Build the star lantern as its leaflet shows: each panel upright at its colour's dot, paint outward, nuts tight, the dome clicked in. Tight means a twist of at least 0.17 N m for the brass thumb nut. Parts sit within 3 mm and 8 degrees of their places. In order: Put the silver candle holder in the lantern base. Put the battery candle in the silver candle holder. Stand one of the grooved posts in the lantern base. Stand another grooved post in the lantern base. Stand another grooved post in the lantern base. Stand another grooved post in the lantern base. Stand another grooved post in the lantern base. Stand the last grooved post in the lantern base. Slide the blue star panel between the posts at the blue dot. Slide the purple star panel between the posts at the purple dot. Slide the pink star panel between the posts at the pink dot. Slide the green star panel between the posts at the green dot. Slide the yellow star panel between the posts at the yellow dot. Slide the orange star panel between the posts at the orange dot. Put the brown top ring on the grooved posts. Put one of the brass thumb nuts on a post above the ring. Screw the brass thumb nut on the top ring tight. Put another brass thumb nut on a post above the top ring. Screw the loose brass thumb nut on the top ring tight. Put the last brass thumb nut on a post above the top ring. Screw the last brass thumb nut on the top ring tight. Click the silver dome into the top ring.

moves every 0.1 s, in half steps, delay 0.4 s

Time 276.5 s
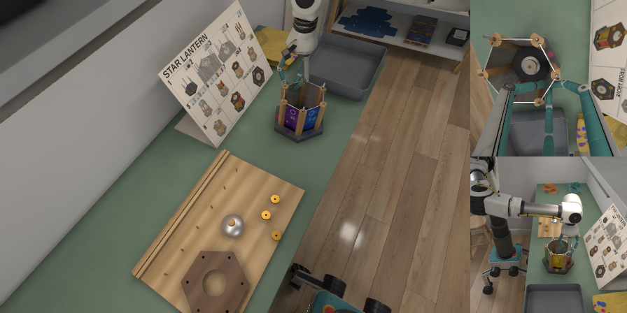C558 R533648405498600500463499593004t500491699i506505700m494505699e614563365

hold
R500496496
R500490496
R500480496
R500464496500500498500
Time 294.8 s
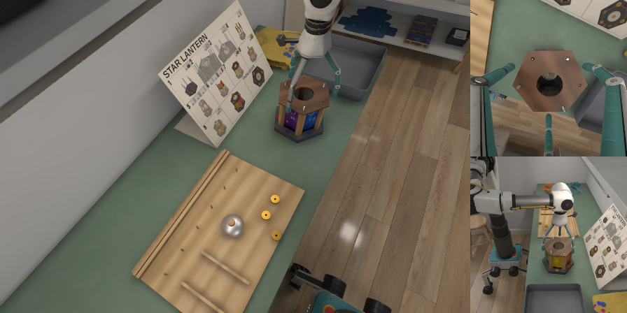C558 R538639390500600499563501577161t500413699i575544700m425544700e623560363

hold
R499484492500498500500t500506500i495497500m504498499
R497474486500496500500t500512500i490494500m508495499e500490502
R491468467500490500500t500512500i490494500m509494500
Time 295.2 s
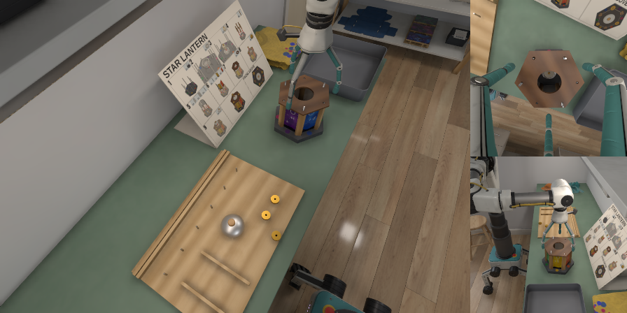C558 R538636390500600500563500577161t500413699i575544700m425544700e623560363

R485472448500486500500t500512500i490494500m511494500
R477482429500480500500t500513500i490494500m511494500
R473490421500478500500t500512500i490494500m510494500
R472494417500476500500t500512500i490494500m511494500
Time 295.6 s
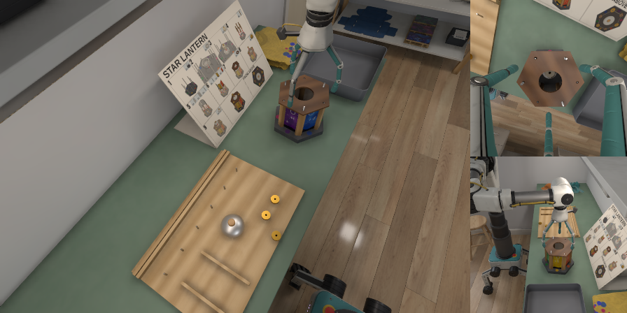C558 R538634389500600500562500578143t500423699i567539700m432540699e623560363

R472496417500476500500t500512500i490494500m511494500
R472498417500476500500t500512500i490494500m510494500
R472498417500476500500t500512500i490494500m510494500
R472498417498476500500t500512500i490494500m510494500
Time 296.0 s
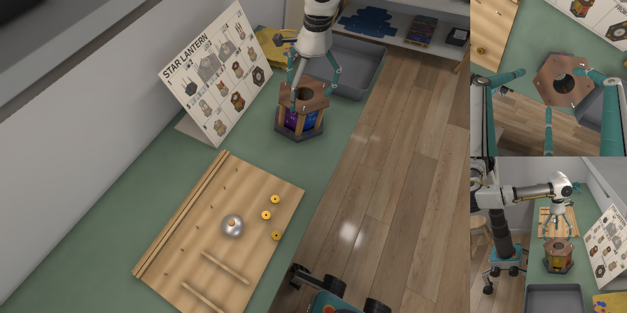C558 R534631379500600500554500584112t500439699i555532699m445532699e622559363

R472496417498476500500t500512500i490494500m510494500
R472496417498476500500t500512500i490494500m510494500
R472496415500476500500t500512500i490494500m510494500
R472498417500476500500t500505500i490494500m510494500
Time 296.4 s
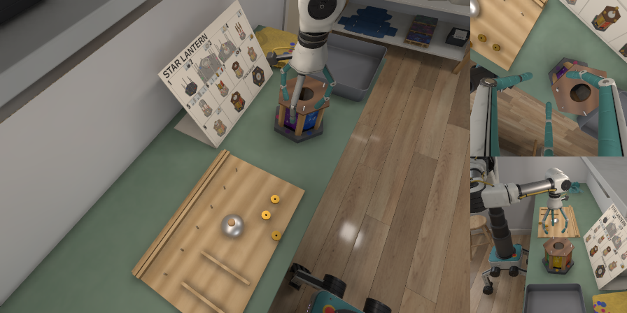C558 R530631366500600501542500591080t500456699i541524699m459524699e619559364

R472498417500476500500t500505500i491495500m509495500e463500509
R472498417500476500500i495498500m504497500
R472498417500476500500i498499499m502499499
R472496415500476500500t500507498i492495497m508495497
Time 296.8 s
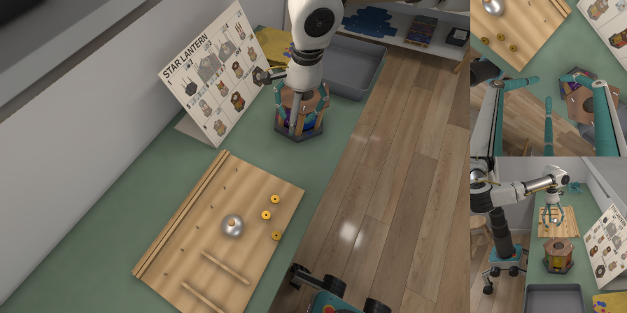C558 R525631352500600500529500596049t500472699i529516700m472516699e614561365

R474498417498476500500t500501500i499499500m501500500
R474498417498476500500
R474502417500476500500t500497501
R474510419500476500500
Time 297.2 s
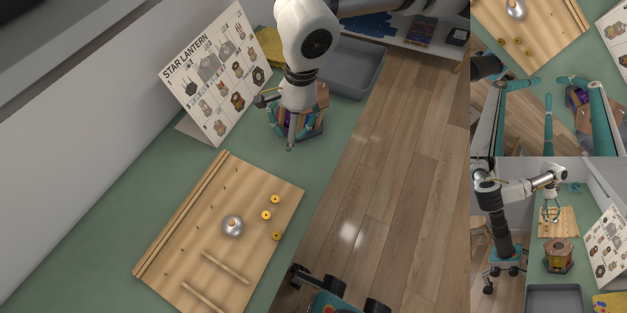C558 R521631339500600500515500599036t500476699i521513699m479512699e606561367

R475524425500478500500t500499500
R480544440500482500500
R486560454500488500500
R493572471
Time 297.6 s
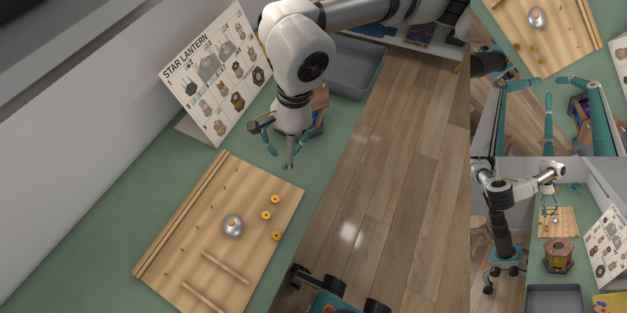C558 R516632326500600500502500600035t500476699i520512699m479512699e595562367

R497578486
R501582494500498502500
R500584496
R502584496
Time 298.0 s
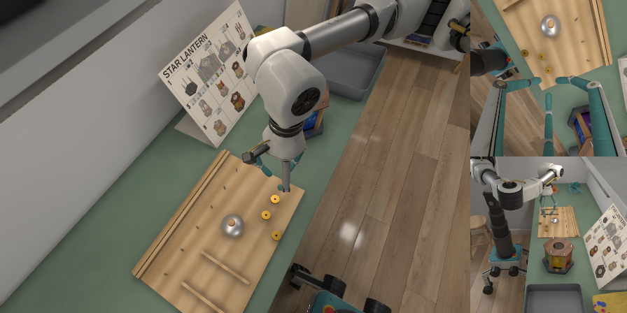C558 R513639317501600500492500600035t500475699i521512699m479512699e586566367

R500580496
R502568498500500500500e506518497
R500554498
R500532498
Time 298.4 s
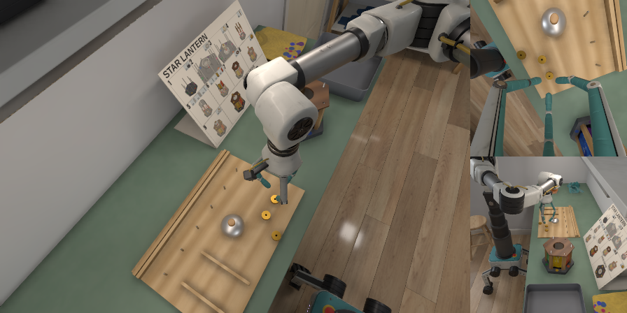C558 R513653316500600500491500600035t500475699i521512699m479512699e585572366

hold
hold
hold
hold
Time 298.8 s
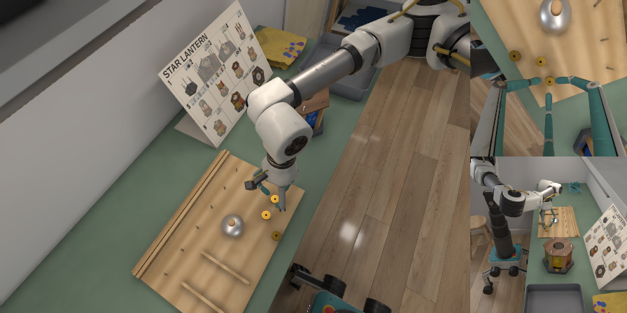C558 R513664316500600500491500600035t500475699i521512699m479512699e585576365

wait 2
R500508498
R502520500
R502530500
R502532498
R502524498
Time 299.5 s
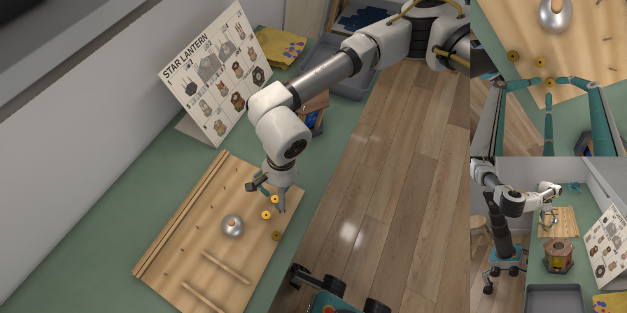C558 R513665316500600500491500600035t500475699i521512699m479512699e584576365

hold
R500502498
hold
hold
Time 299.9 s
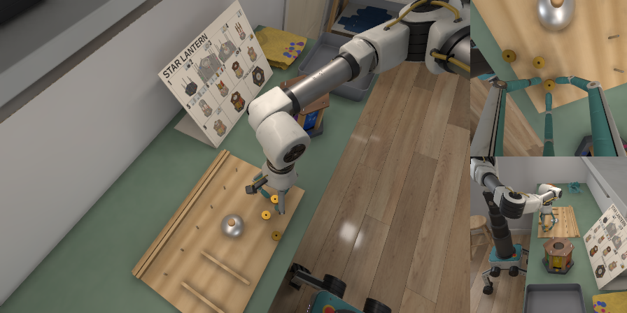C558 R513670316500600500491500600035t500475699i521512699m479512699e584578365

Rt500505500i496498500m503498500
hold
Rt500505500i496498500m503498500
Rt500505500i496498500m503498500
Rt500505500i496498500m503498500
Rt500505500i496498500m503498500
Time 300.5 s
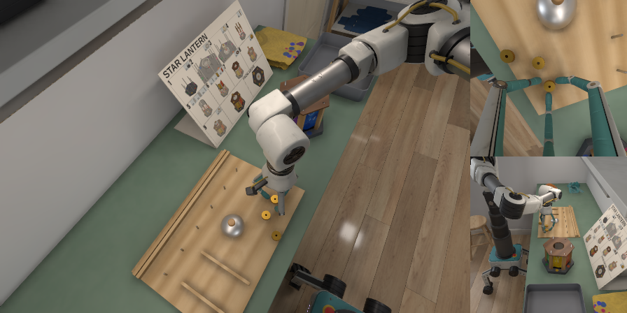C558 R513671316500600500491500600033t500477699i520511699m480512699e584579364

Rt500501500i499499500m501500500
Rt500505498i494496498m506497498
Rt500509497i489493496m511493496
Rt500511496i486491494m514492495
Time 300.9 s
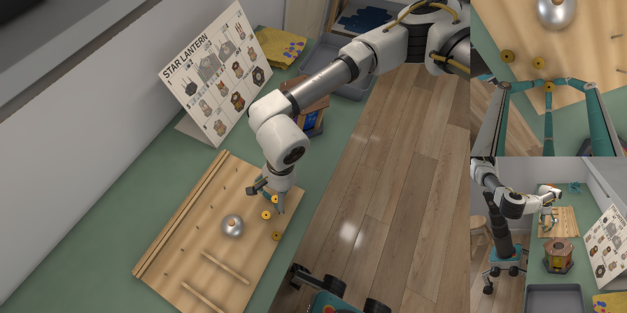C558 R513671316500600500491500600022t500484700i515509700m484509699e584579364

R500490498m513492495
R500476498
R500450502
R503418508500498500500
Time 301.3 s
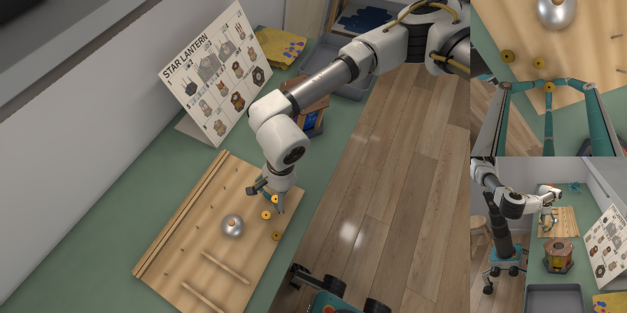C558 R513671316500600500491500600020t500485699i514509700m485509699e584579364

R505394531500494500500
R510380561500486500500
R515378592500480500500
R519378612500476500500
